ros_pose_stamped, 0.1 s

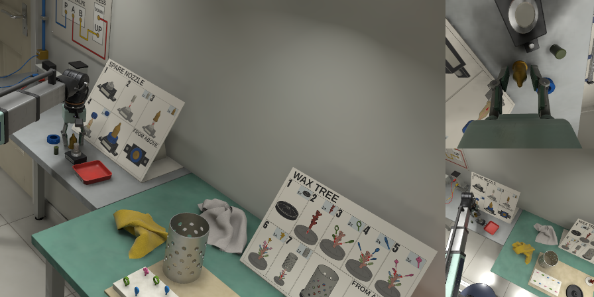R 685 308 24, 0 0 -100, -94 35 0, 42. Camera -167 -1031 922, 69 55 -47, 68 -71 17
pose: {position: {x: 0.6849, y: 0.3082, z: 0.0244}, orientation: {x: 0.571, y: -0.821, z: 0.001, w: 0.000}}
gripper: {position: 0.0421}

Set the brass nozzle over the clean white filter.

pose: {position: {x: 0.6851, y: 0.3083, z: 0.0239}, orientation: {x: 0.571, y: -0.821, z: 0.001, w: 0.000}}
gripper: {position: 0.0121}
